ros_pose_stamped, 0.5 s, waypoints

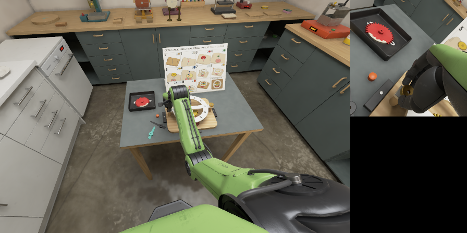R 624 -122 89, 0 0 -100, 99 10 0, 19, tips 16 29 124, 21 63 125, 4 64 126, -12 59 122. Base. Camera 122 -21 669, 59 -17 -79, -27 -96 0
pose: {position: {x: 0.6242, y: -0.1218, z: 0.0893}, orientation: {x: 0.671, y: 0.742, z: 0.002, w: 0.002}}
gripper: {position: 0.0192}
thumb: {thumb_x: 0.0159, thumb_y: 0.0294, thumb_z: 0.1242}
index: {index_x: 0.0212, index_y: 0.0628, index_z: 0.1252}
middle: {middle_x: 0.0044, middle_y: 0.0644, middle_z: 0.1255}
ring: {ring_x: -0.0122, ring_y: 0.0591, ring_z: 0.1218}
base: {forward: 0.0000, left: 0.0000, turn_left: 0.000}

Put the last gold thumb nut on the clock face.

pose: {position: {x: 0.6241, y: -0.1214, z: 0.0889}, orientation: {x: 0.670, y: 0.742, z: 0.002, w: 0.000}}
gripper: {position: 0.0398}
thumb: {thumb_x: 0.0156, thumb_y: 0.0160, thumb_z: 0.1244}
index: {index_x: 0.0211, index_y: 0.0771, index_z: 0.1252}
middle: {middle_x: 0.0042, middle_y: 0.0777, middle_z: 0.1255}
ring: {ring_x: -0.0122, ring_y: 0.0746, ring_z: 0.1217}
